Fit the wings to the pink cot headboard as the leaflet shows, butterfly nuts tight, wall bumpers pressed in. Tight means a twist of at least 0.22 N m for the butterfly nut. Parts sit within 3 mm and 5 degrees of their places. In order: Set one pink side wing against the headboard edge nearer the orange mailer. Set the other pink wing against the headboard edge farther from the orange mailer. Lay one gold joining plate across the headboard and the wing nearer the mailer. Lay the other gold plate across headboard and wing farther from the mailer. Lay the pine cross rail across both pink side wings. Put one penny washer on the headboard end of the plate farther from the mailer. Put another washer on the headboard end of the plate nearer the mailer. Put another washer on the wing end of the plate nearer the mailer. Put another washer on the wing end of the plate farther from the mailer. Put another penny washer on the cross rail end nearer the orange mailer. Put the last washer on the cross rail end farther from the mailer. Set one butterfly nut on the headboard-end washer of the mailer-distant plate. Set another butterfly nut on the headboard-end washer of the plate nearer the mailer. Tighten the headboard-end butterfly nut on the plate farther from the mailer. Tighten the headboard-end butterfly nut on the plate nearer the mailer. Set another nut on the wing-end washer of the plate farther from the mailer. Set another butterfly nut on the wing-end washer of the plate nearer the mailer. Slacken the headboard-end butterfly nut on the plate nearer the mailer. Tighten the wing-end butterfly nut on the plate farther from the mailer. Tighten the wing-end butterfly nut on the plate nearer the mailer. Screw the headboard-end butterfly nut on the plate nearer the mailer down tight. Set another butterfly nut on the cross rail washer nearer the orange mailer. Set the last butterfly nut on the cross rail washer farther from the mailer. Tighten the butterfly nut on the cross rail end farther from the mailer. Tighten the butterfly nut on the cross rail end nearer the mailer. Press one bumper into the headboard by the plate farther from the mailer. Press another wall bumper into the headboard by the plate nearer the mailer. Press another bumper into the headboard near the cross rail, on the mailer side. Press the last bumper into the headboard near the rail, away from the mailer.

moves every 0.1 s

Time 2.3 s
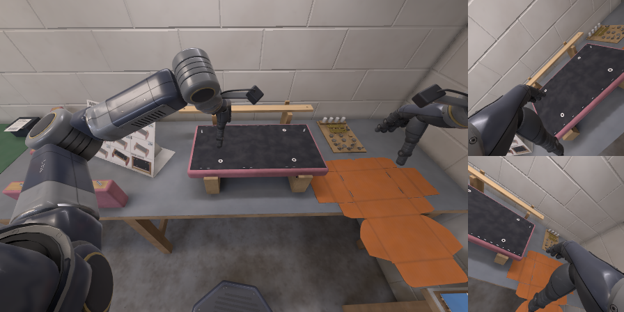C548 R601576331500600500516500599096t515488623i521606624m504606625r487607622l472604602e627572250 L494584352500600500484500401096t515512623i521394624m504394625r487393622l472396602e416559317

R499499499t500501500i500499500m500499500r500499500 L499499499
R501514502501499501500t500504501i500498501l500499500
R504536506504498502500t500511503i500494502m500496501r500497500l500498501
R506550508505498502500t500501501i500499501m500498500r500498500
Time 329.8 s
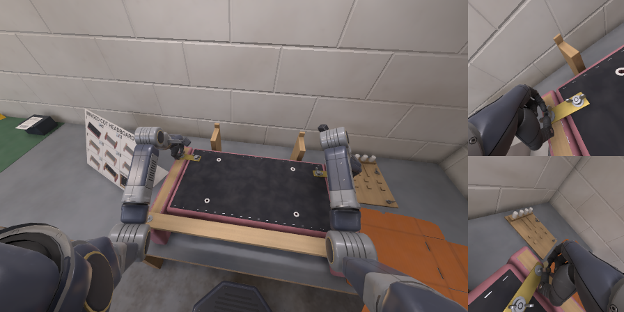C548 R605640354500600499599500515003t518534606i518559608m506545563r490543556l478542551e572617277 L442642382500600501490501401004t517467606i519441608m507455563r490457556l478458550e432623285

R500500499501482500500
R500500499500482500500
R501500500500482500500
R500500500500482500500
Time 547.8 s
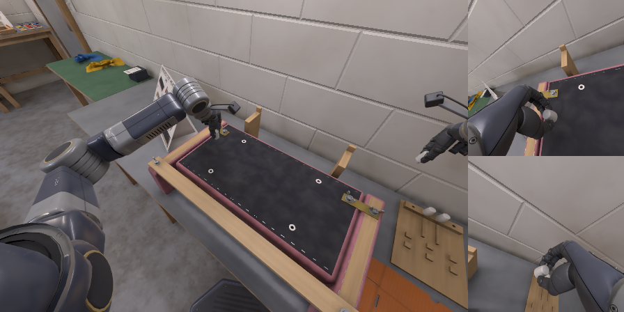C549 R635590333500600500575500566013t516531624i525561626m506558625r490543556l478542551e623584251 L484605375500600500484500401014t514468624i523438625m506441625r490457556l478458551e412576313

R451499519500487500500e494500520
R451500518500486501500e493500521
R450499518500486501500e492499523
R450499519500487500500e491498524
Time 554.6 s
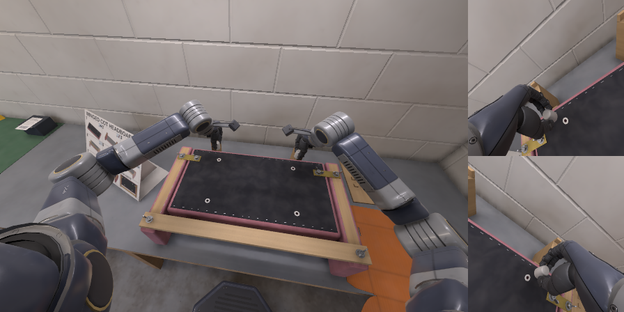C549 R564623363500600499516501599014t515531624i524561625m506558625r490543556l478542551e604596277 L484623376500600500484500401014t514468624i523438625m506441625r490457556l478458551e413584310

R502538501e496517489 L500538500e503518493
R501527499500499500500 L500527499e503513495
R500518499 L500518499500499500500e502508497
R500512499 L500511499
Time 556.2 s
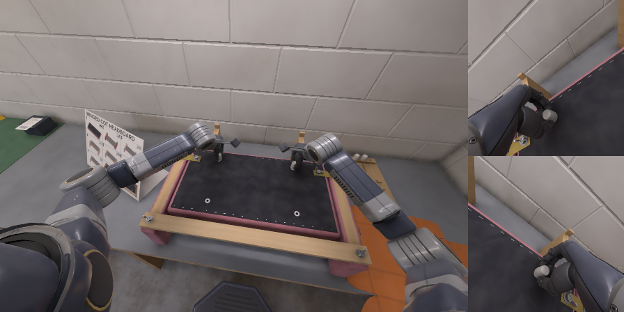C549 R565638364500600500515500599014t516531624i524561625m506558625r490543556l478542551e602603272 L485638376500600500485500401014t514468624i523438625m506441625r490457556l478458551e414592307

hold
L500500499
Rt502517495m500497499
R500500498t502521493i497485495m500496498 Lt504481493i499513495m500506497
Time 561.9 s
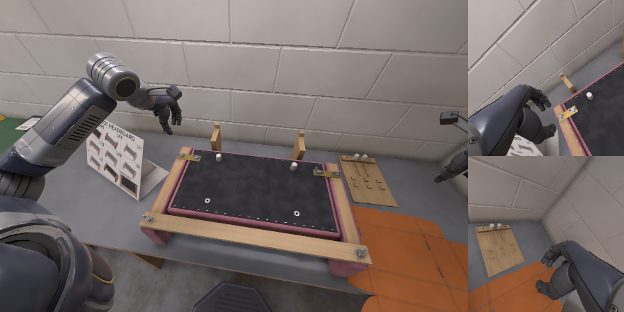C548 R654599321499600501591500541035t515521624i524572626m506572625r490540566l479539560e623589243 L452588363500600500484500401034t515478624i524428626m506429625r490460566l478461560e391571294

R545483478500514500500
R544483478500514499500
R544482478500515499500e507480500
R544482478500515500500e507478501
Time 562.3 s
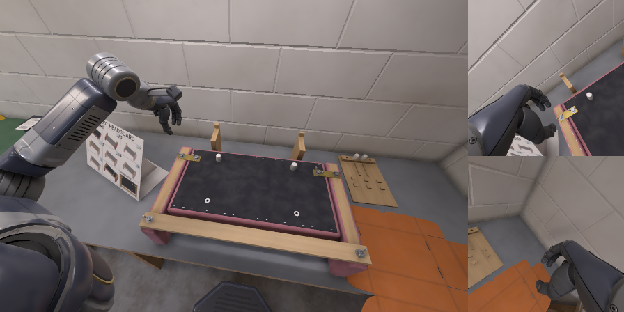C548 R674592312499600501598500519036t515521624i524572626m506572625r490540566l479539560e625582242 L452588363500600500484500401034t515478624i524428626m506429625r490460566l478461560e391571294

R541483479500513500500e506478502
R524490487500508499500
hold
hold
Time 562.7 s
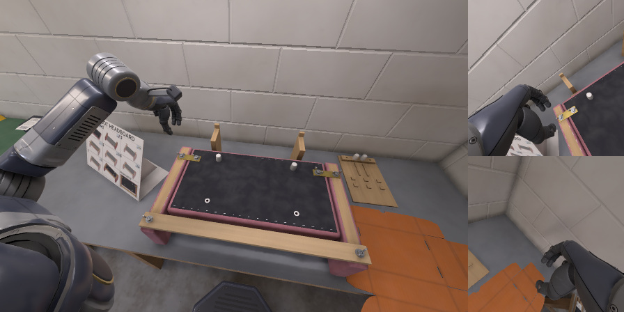C548 R683589307500600501600500509036t515521624i524572626m506572625r490540566l479539560e627576243 L452588363500600500484500401034t515478624i524428626m506429625r490460566l478461560e390571294

R498499499
hold
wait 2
R498500499
hold
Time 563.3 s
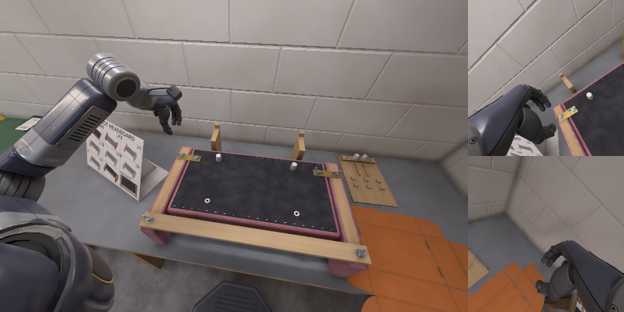C548 R683589307500600501600500510036t515521624i524572626m506572625r490540566l479539560e627576242 L452588363500600500484500401034t515478624i524428626m506429625r490460566l478461560e391571294

hold
hold
B500497503
B500490513
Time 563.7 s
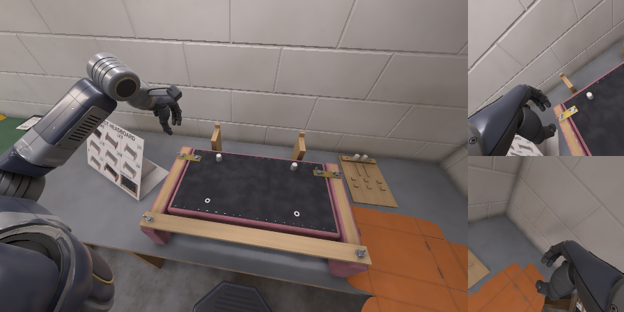C548 R683588307500600501600500510036t515521624i524572626m506572625r490540566l479539560e627576242 L452588363500600500484500401034t515478624i524428626m506429625r490460566l478461560e391571295

R500499499 B501480528
B502470541
B503462552
B504455560
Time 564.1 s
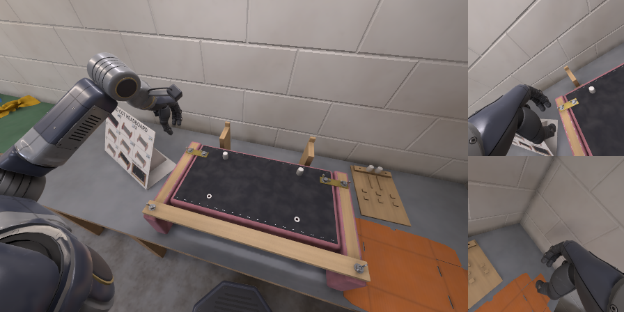C548 R683588307500600501600500510036t515521624i524572626m506572625r490540566l479539560e626576240 L452588363500600500484500401034t515478624i524428626m506429625r490460566l478461560e391571297

B505451567
B506449571
B506449571
B505451568
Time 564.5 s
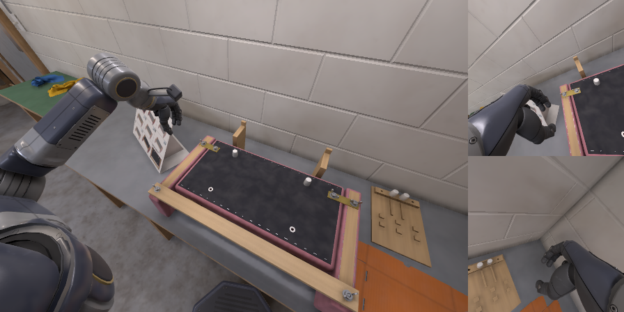C548 R683589308500600501600500510036t515521624i524572626m506572625r490540566l479539560e627576243 L452588364500600500484500401034t515478624i524428626m506429625r490460566l478461560e390571295

B504455562
B503461554
B502468543
B502478531
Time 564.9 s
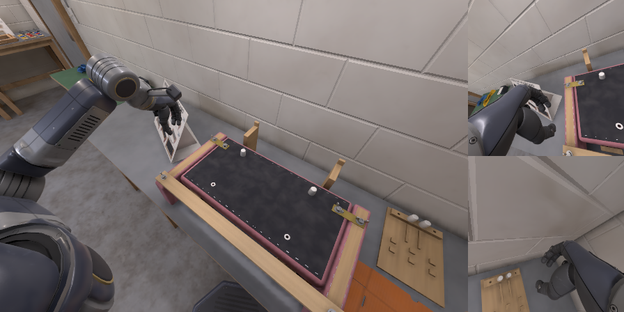C548 R682589308500600501600500510036t515521624i524572626m506572625r490540566l479539560e625576241 L452588363500600500484500401034t515478624i524428626m506429625r490460566l478461560e389571296

B501488517
hold
hold
hold
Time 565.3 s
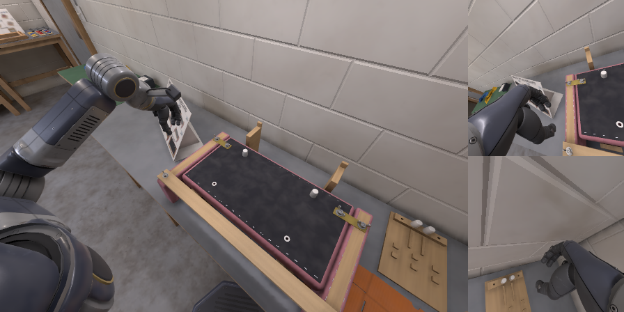C549 R682588307500600501600500510036t515521624i524572626m506572625r490540566l479539560e627576242 L452588363500600500484500401034t515478624i524428626m506429625r490460566l478461560e391571294

hold
hold
hold
hold
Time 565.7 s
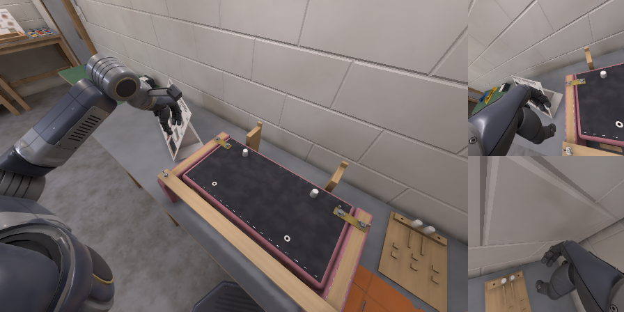C548 R683589307500600501600500510036t515521624i524572626m506572625r490540566l479539560e627576242 L452588363500600500484500401034t515478624i524428626m506429625r490460566l478461560e390571294

hold
hold
hold
R499501499 L499501499
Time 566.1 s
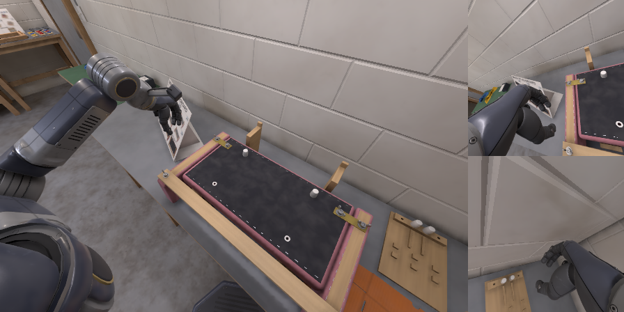C548 R683588307500600501600500510036t515521624i524572626m506572625r490540566l479539560e627576242 L452588363500600500484500401034t515478624i524428626m506429625r490460566l478461560e391571294

R500507499e500507501 L500507499e501507501
R500515499e500515501 L500515499e501516501
R499521499e500521501 L499522499e501522500
R499523499e499523501 L499524499e500523500
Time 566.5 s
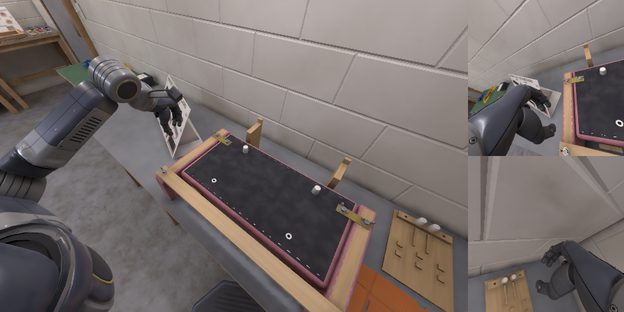C548 R683590308500600501600500510036t515521624i524572626m506572625r490540566l479539560e627576242 L452589363500600500484500401034t515478624i524428626m506429625r490460566l478461560e391570294

R499523499e499523501 L499523499e500523500
R499520499e500520501 L499520499e501521501
R499518498e500519501 L499519499e501519501
R499517498e500518501 L499518499e500518501
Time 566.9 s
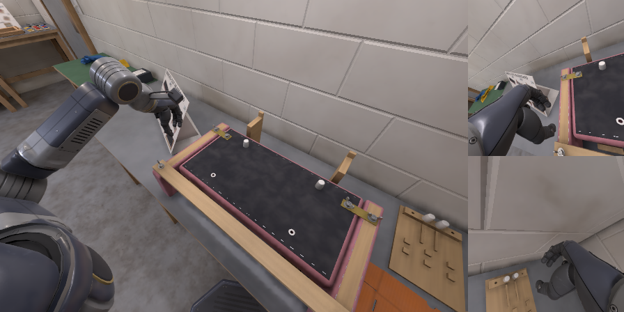C548 R683590307500600501600500510036t515521624i524572626m506572625r490540566l479539560e627577242 L452590363500600500484500401034t515478624i524428626m506429625r490460566l478461560e391571294

R499513499e501515502 L499514499e500516502
R499505499e501508503 Le501509503
L499500499
hold
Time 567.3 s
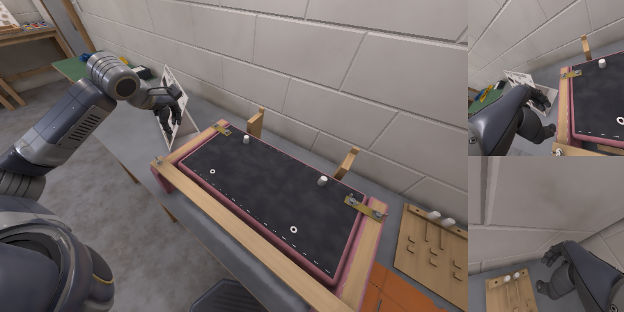C549 R683588307500600501600500510036t515521624i524572626m506572625r490540566l479539560e627576242 L452588363500600500484500401034t515478624i524428626m506429625r490460566l478461560e391571294

hold
hold
R503522500
R506543501
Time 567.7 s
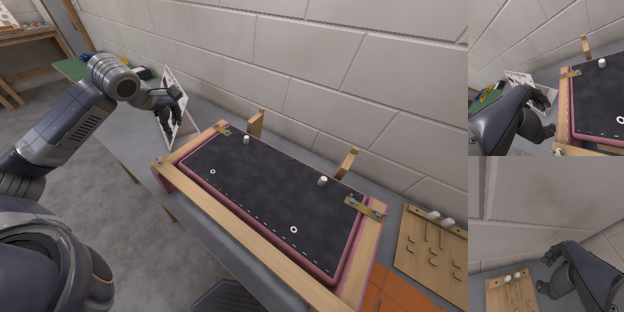C548 R684595308500600501600500510036t515521624i524572626m506572625r490540566l479539560e627578242 L452588363500600500484500401034t515478624i524428626m506429625r490460566l478461560e391571294

R508551501
R508550502e492522497
R507550501e493519498
R508549501e492519500
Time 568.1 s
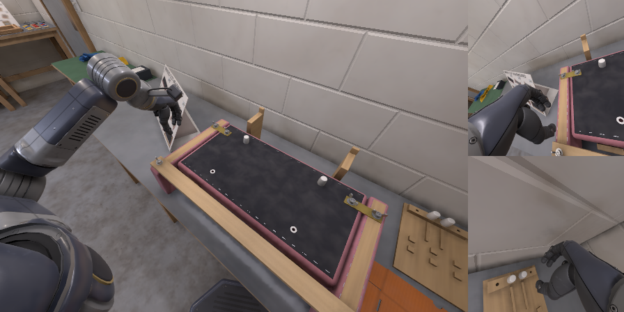C548 R688618309500600500600500510036t515521624i524572626m506572625r490540566l479539560e623589241 L452588363500600500484500401034t515478624i524428626m506429625r490460566l478461560e391571294

R507549501e491518502
R507549502e491516504
R508549502e492513506
R507545501
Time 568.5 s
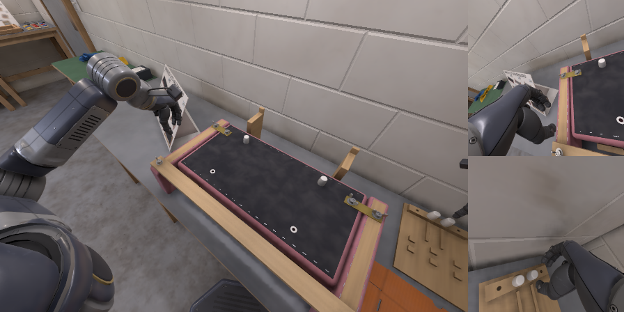C548 R691640310499600500600500510036t515521624i524572626m506572625r490540566l479539560e619596242 L452588363500600500484500401034t515478624i524428626m506429625r490460566l478461560e391571294

R503527500
hold
hold
hold
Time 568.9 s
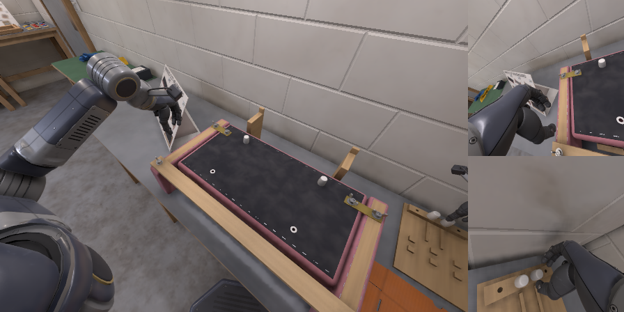C548 R692645310500600501600500510036t515521624i524572626m506572625r490540566l479539560e618598243 L452588363500600500484500401034t515478624i524428626m506429625r490460566l478461560e391571294

R500499499
hold
R500504499
R499512498
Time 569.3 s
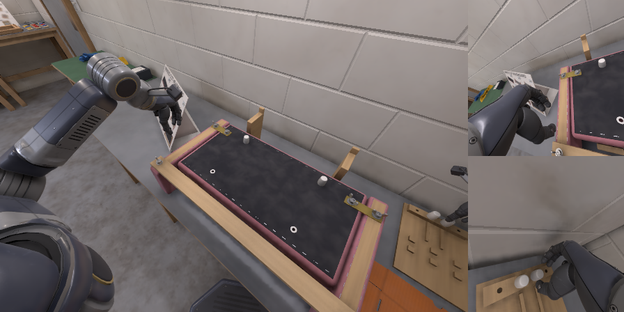C548 R692646310500600501600500510036t515521624i524572626m506572625r490540566l479539560e618598243 L452588363500600500484500401034t515478624i524428626m506429625r490460566l478461560e391571294

R499515498
R499513499
R499509499
R499506499
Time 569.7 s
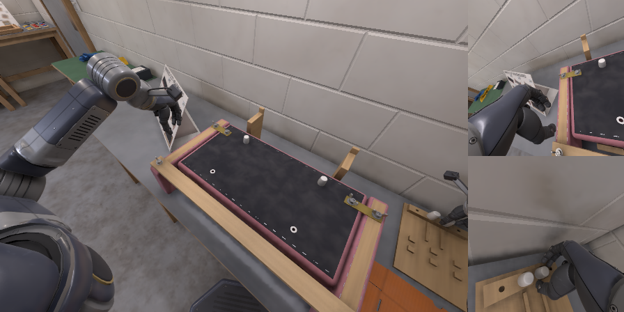C548 R692652309500600501600500510036t515521624i524572626m506572625r490540566l479539560e617600244 L452588363500600500484500401034t515478624i524428626m506429625r490460566l478461560e391571294

R500503499
hold
hold
Rt500504500i500494499m500496500
Rt500505500m500495500
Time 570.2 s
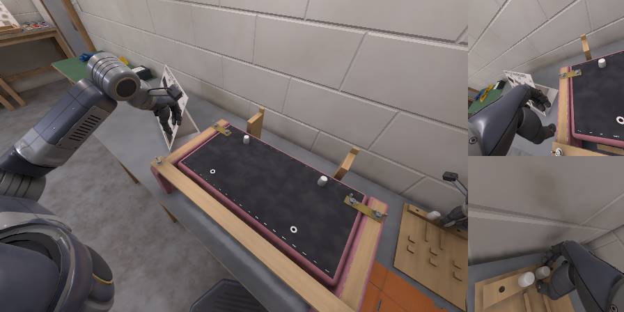C548 R692653309500600501600500510034t515522624i524571626m506571625r490540566l479539560e616600244 L452588363500600500484500401034t515478624i524428626m506429625r490460566l478461560e391571294

Ri500494500
R499499499t500504500i500496500m500495500
Rt500504500i500496500m500495500
Rt500504500i500495500m500495500
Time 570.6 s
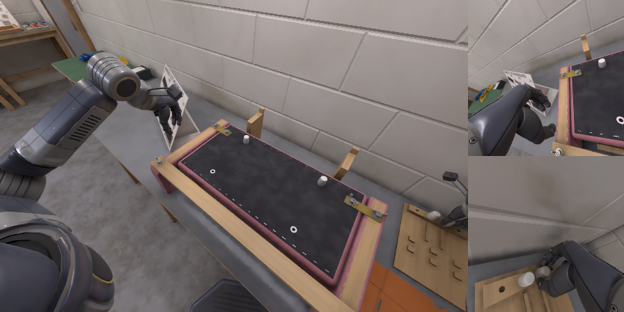C548 R692653309500600501600500510022t515528624i524564625m506565625r490540566l479539560e616600244 L452588363500600500484500401034t515478624i524428626m506429625r490460566l478461560e391571294

Rt500504500i500496500m500495500
Rt500504500i500495500m500495500
Rt500499500i500501500m500495500
Rt500505499i499498499m500499499
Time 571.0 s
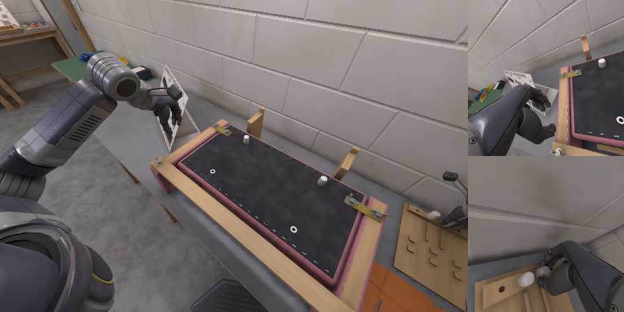C548 R692653309500600501600500510017t515529625i524561626m507560626r490540566l479539560e616600244 L452588363500600500484500401034t515478624i524428626m506429625r490460566l478461560e391571294

Rt501512497i499495498m500497498r500501498l500500498
Rt501515496i499493498m499496497r500500497l501500497
Rt501513496r500500497
Ri499493498m499494497r500500497l501501497
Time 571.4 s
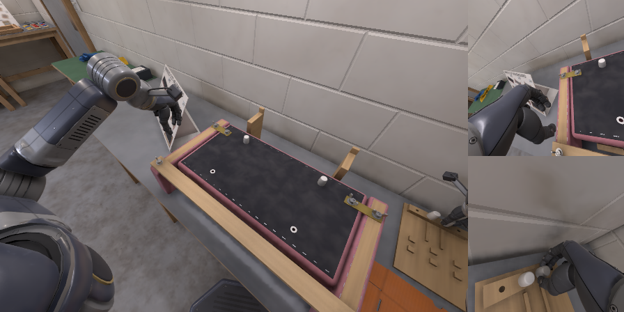C548 R692653309500600501600500510015t515531624i524561625m506561625r490540564l479539557e616600244 L452588363500600500484500401034t515478624i524428626m506429625r490460566l478461560e391571294

Rt502513496m500494498r500500497
Ri499492498r500500497l500500498
Rr500500497l500500498
R499498499t501514496l500500498 L497499498500499500500
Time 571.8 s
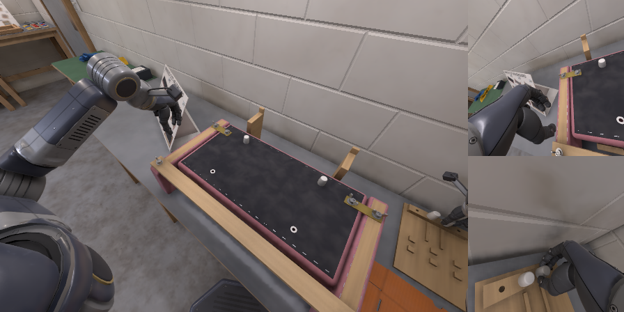C548 R692653309500600501600500510015t515531624i524561626m506560625r490540560l479540554e616600244 L452588363500600500484500401034t515478624i524428626m506429625r490460566l478461560e391571294

R499494499m500494497r500501497l500501498 L488499496500492500500
R498488499i498492497m500493497l500501498 L478500494500485500500
R489481502500496500500t502515496 L472500493500483500500
R477477506500492500500r499501499l500501499 L472500492500483500500
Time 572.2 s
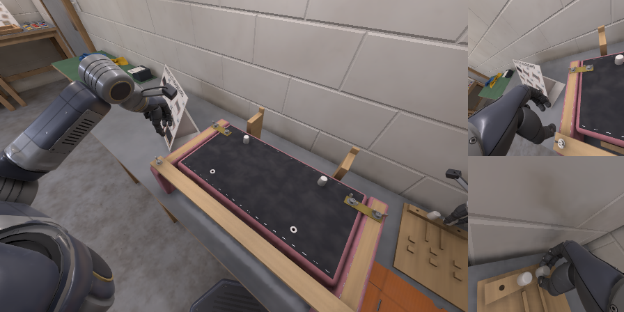C548 R690648310500600501599500512015t515531624i524561625m506560625r490541557l478541552e616600242 L444588361500600500502500400034t515478624i524428626m506429625r490460566l478461560e388571291

R466476509500488500500t502516495i498492497r499501499l500501499e498505485 L472499492500482500500e493496489
R459475511500485500500t502517495i498491497m499492497e497505484 L473500493500482500500e493495490
R457474511500484500500r500501499e497505488 L473500493500483500500e495496492
R457474512500484500500r500502499e498504492 L473499493500483500500
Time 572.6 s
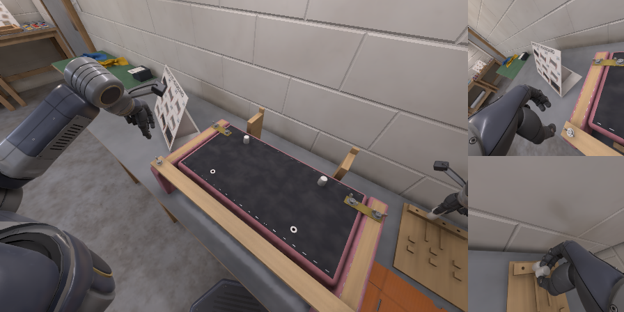C548 R674637315501600501595499533014t515531624i524561625m506560625r490542556l478542551e615603236 L432588359501600500529500404034t515478624i524428626m506429625r490460566l478461560e385570286

R456475512500484501500m500493497e499502495 L473499493500482500500
R456474512500484501500e500499498 L473500493500482500500
R457474512500484500500e502497501 L474500493500483500500
R457474512500484500500e503496503 L474500493499483501500t500501500e495490493
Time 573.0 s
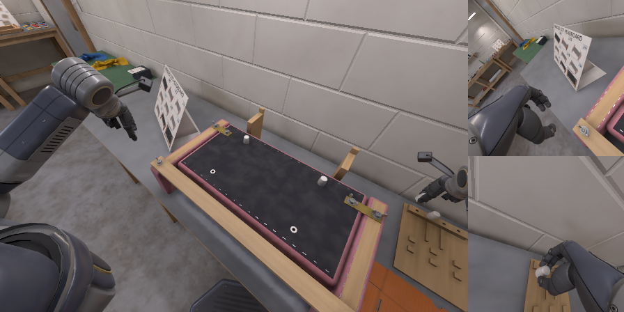C548 R655626321501600501584499555014t515531624i524561625m506560625r490543556l478542551e615603234 L421588356501600501554500416034t515478624i524428626m506429625r490460566l478461560e383569282

R457474512500484501500e504494506 L474500493499482501500e494482491
R457474512500484501500e505492509 L473499493500482500500e494480489
R457474512500484500500e506491511 L473499493500483500500e494480489
R457473512500484500500e507490514 L474499493500483500500e496480490
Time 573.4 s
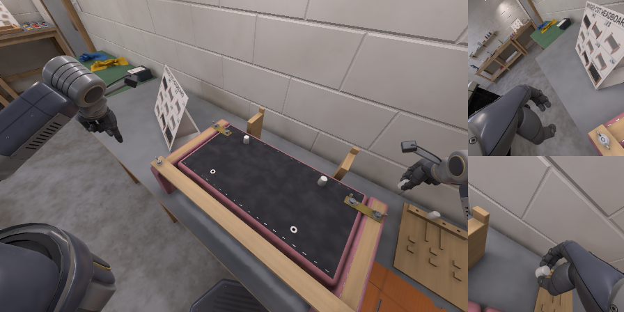C548 R635614327501600501568499574014t515531624i524561625m506560625r490543556l478542551e617600237 L409588353500600500575500434035t514478624i524428626m506429625r490460566l478461560e381561277

R457474512500484501500e506488517 L474499493500483500500e497480491
R457474512500484501500e506487519 L474499493500483500500e498480492
R457474512500484500500e505486521 L474500492500482500500e499480493
R457474511500484500500e504485523 L474500492500482500500m500499500e500480494
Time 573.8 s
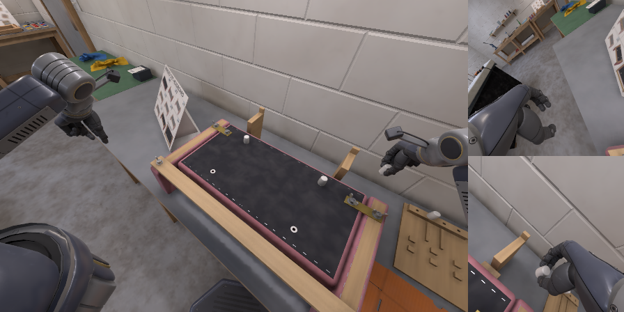C548 R618604332500600501550499586014t515531624i524561625m506560625r490543556l478542551e620594245 L398588351501600500588499453035t514478624i524428626m506429625r490460566l478461560e380552273

R457474511500484501500e503483525 L473499493500483500500e501480495
R458474512500484501500e502482527 L473499493500483501500e502483497
R458474512500484500500 L474499493500482501500e502488500
R461476511500485500500 L475499493500482500500e502491501
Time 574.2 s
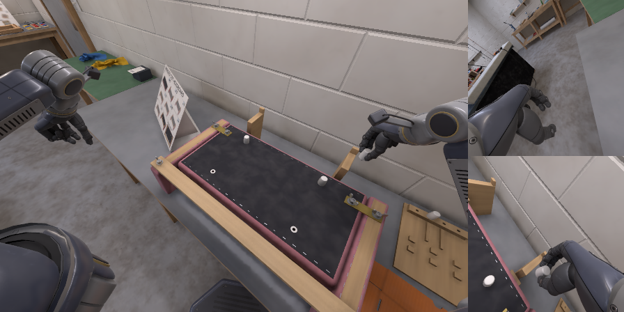C548 R597591338500600501524499597014t515531624i524561625m506560625r490543556l478542551e621586257 L385588348500600500599500483035t514478624i524428626m506428625r490460566l478461560e380545271

R476486506500491500500 L474499493500483500500e502492501
R493495501 L474500492500483500500e503491503
R500499498 L475499492500483500500e503493505
L477498492500484500500
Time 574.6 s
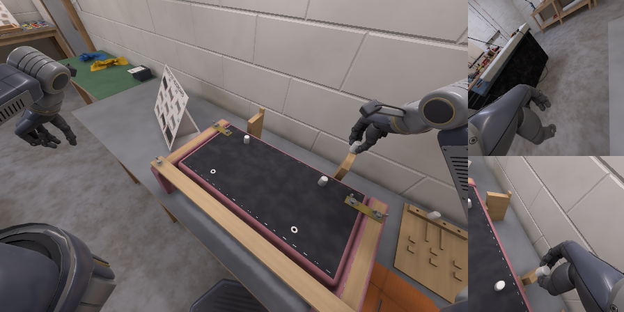C548 R591587340501600500516499599014t515531624i524561625m506560625r490543556l478542551e621583261 L373588345501600500600499510036t514478624i524428626m506428625r490460566l478461560e381541271

L486499495500490500500
hold
hold
hold
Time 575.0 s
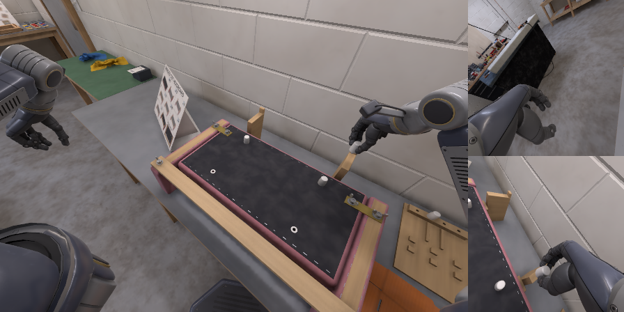C548 R591587340500600500517500599014t515531624i524561625m506560625r490543556l478542551e621583261 L369588344501600500598499519036t514478624i524428626m506428625r490460566l478461560e381541272

hold
hold
R502500499
L501498499
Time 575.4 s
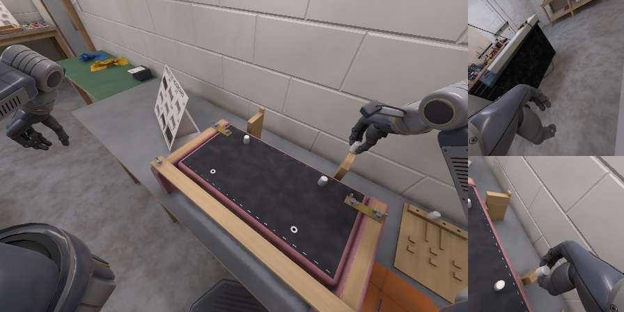C548 R591588340500600500517499599014t515531624i524561625m506560625r490543556l478542551e621584261 L370588344501600500598499518036t514478624i524428626m506428625r490460566l478461560e381541272

hold
hold
hold
Le499506501
Le498515504
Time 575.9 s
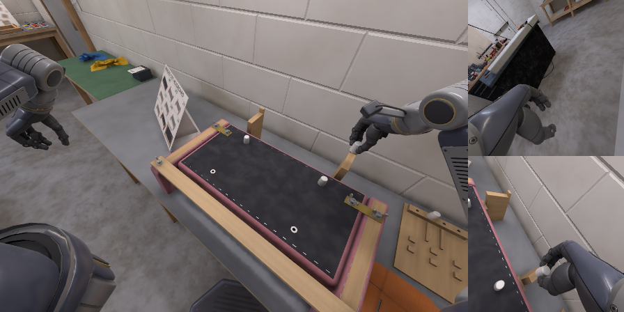C548 R591588340500600500517499599014t515531624i524561625m506560625r490543556l478542551e620584261 L370588344501600500598499518036t514478624i524428626m506428625r490460566l478461560e381542272

Le497523504
Le498522505
hold
L501500498
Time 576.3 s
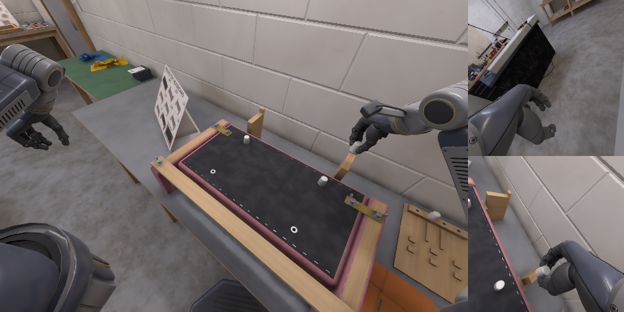C548 R591588340500600500517500599014t515531624i524561625m506560625r490543556l478542551e621584261 L370588344501600500598499518036t514478624i524428626m506428625r490460566l478461560e380550273

hold
hold
hold
hold
B500500497
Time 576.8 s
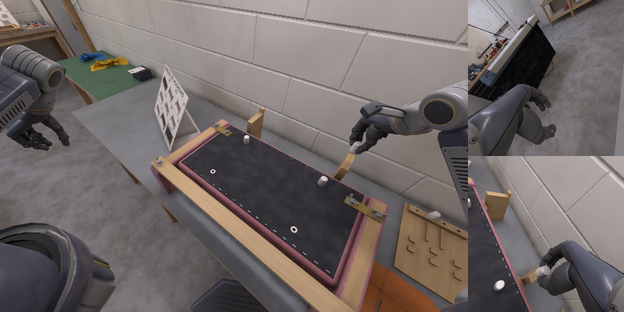C548 R591588340500600500517499599014t515531624i524561625m506560625r490543556l478542551e620584261 L370588344501600500598499518036t514478624i524428626m506428625r490460566l478461560e380550273

B500500493
B500500487
B500500481
B500500476
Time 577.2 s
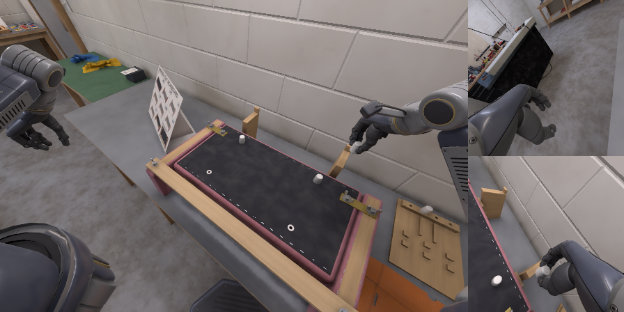C548 R591588340500600500517500599014t515531624i524561625m506560625r490543556l478542551e621584261 L370588344501600500598499518036t514478624i524428626m506428625r490460566l478461560e380550273

B500500471
B500500465
B499499460
B499499456
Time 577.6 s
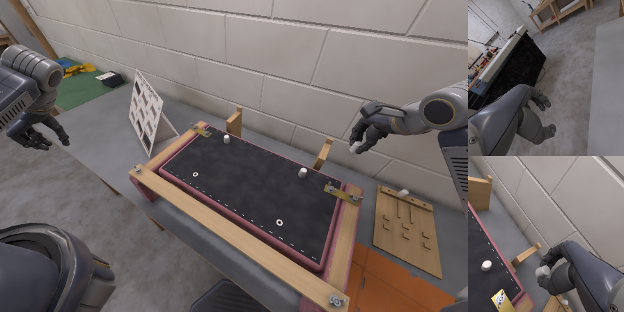C548 R591588340500600500517500599014t515531624i524561625m506560625r490543556l478542551e621584259 L370588344501600500598499518036t514478624i524428626m506428625r490460566l478461560e381550275

B500500451
B500500446
B499500442
B499500438
